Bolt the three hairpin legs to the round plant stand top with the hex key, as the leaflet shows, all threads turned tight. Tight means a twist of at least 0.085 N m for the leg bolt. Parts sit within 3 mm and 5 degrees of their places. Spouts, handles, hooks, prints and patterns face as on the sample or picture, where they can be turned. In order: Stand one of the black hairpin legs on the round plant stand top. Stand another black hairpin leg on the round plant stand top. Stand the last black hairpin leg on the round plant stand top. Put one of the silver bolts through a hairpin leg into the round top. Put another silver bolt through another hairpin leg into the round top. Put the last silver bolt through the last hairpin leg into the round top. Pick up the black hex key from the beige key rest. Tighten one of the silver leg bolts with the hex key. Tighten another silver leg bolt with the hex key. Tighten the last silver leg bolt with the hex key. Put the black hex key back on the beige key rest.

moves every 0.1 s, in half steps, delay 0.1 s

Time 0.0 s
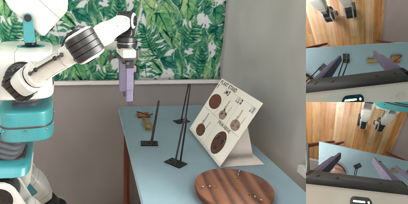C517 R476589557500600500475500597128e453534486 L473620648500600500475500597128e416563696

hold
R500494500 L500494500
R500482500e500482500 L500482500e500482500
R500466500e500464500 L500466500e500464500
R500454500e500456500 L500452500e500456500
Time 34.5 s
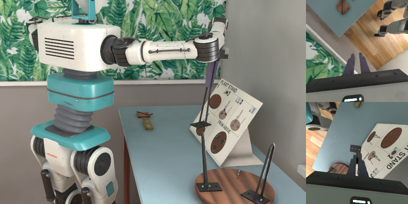C517 R563595618489599493582513555007e545544553 L419600742500600500458500409018e347545724

B494501438
R498498502 L498502500 B494500447
B495500458
R500498502 L498500500 B497500470
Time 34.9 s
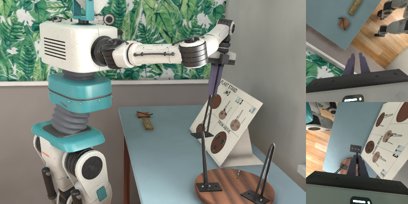C517 R561595587488599495591513539007e531544528 L443600737500600500442500419018e369545733

R500498504 B499500484
R500498506
L498500502
L498500500
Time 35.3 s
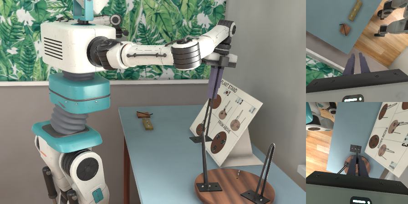C517 R559595579488599495593513533007e526544521 L450600735500600500437500422018e376545735

hold
hold
hold
R512502488500490500500
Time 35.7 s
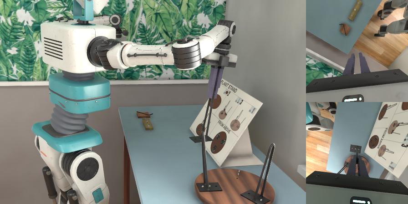C517 R559595579488599495593513533007e526544521 L450600735500600500437500422018e375545735

R528506475500480500500
R539510465500472500500
R545512459500466500500
R547512455500464500500
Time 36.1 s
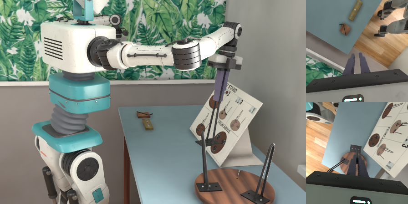C517 R565597573489599494586513549007e526544521 L450600735500600500437500422018e375545735

R547512455500464500500
R547512457500462500500
R547514457498462500500
R547516459498464500500
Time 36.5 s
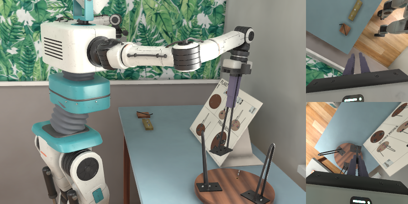C517 R576600563490599491569513571007e526545521 L450600735500600500437500422018e375545735

R545522461500464500500
R539534465500464500500
R531544471500466498500
R518544482500474498500
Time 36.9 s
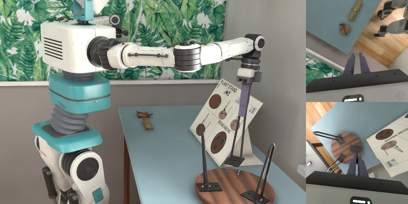C517 R585606555493599489548513587007e527546522 L450600735500600500437500422018e375545735

R506538492500486500500
R500526498
R500514500498498500500
R500504502
